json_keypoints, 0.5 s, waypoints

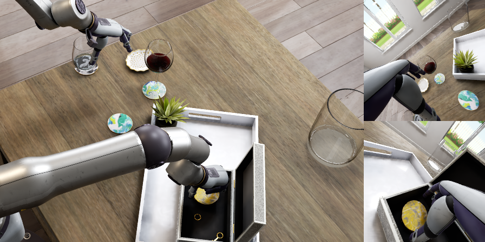R 620 -399 64, 1 0 -100, 93 -37 1, 61, tips 17 -5 136, 28 107 138, 6 36 99, -11 31 88. L 656 76 262, 0 0 -100, -98 21 0, 106, tips 16 12 136, 28 -115 137, 5 -116 138, -18 -116 134. Camera -165 -805 1557, 49 34 -80, 67 -73 10
{"right": {"points": [618.7, -398.5, 183.6, 582.8, -383.6, 63.1, 657.8, -413.5, 64.1], "thumb": [16.7, -5.4, 136.4], "index": [27.7, 107.4, 138.1], "middle": [5.5, 36.3, 98.7], "ring": [-10.9, 30.7, 88.2]}, "left": {"points": [655.8, 75.7, 381.8, 594.3, 88.6, 261.8, 717.2, 62.9, 261.7], "thumb": [16.5, 12.1, 135.8], "index": [28.4, -114.9, 137.3], "middle": [5.5, -115.6, 137.8], "ring": [-17.6, -116.0, 133.8]}}

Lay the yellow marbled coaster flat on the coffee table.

{"right": {"points": [618.9, -398.4, 146.7, 583.2, -383.6, 26.1, 658.4, -413.6, 27.3], "thumb": [16.8, -5.6, 136.4], "index": [27.9, 107.4, 138.0], "middle": [5.5, 36.4, 98.8], "ring": [-10.9, 31.1, 88.2]}}
